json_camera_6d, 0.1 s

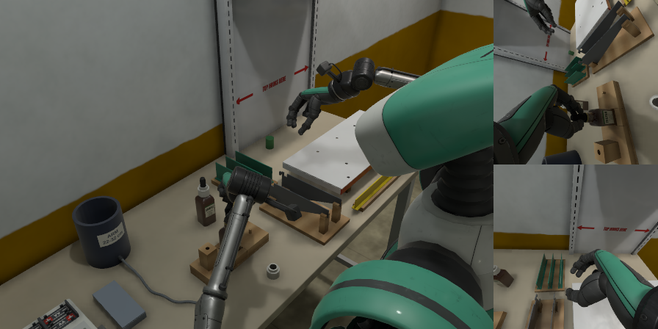R 135 -103 1147, -42 85 31, -44 -49 75, 30, tips 15 24 125, 24 69 125, 7 69 125, -10 40 66, -21 39 59. L -37 111 968, -41 66 63, -24 59 -77, 9, tips 14 -33 125, 24 -55 126, 7 -59 125, -10 -40 64, -21 -40 58. Base. Camera 767, -3 -83 -56
{"right": {"position": [0.135, -0.103, 1.147], "rotation": [-0.793, -0.182, -0.581, -0.437, -0.494, 0.751], "gripper": 0.030, "thumb": [0.015, 0.024, 0.125], "index": [0.024, 0.069, 0.125], "middle": [0.007, 0.069, 0.125], "ring": [-0.010, 0.040, 0.066], "little": [-0.021, 0.039, 0.059]}, "left": {"position": [-0.037, 0.111, 0.968], "rotation": [0.879, 0.470, 0.079, -0.244, 0.586, -0.773], "gripper": 0.009, "thumb": [0.014, -0.033, 0.125], "index": [0.024, -0.055, 0.126], "middle": [0.007, -0.059, 0.125], "ring": [-0.010, -0.040, 0.064], "little": [-0.021, -0.040, 0.058]}, "base": [0.000, 0.000, 0.000]}

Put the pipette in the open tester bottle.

{"right": {"position": [0.135, -0.103, 1.147], "rotation": [-0.793, -0.182, -0.581, -0.437, -0.494, 0.751], "gripper": 0.030, "thumb": [0.015, 0.024, 0.125], "index": [0.024, 0.070, 0.126], "middle": [0.007, 0.069, 0.125], "ring": [-0.010, 0.040, 0.067], "little": [-0.022, 0.039, 0.059]}, "left": {"position": [-0.037, 0.111, 0.968], "rotation": [0.879, 0.470, 0.079, -0.244, 0.586, -0.773], "gripper": 0.011, "thumb": [0.014, -0.032, 0.125], "index": [0.024, -0.057, 0.126], "middle": [0.007, -0.060, 0.125], "ring": [-0.010, -0.040, 0.064], "little": [-0.021, -0.040, 0.058]}, "base": [0.000, 0.000, 0.000]}
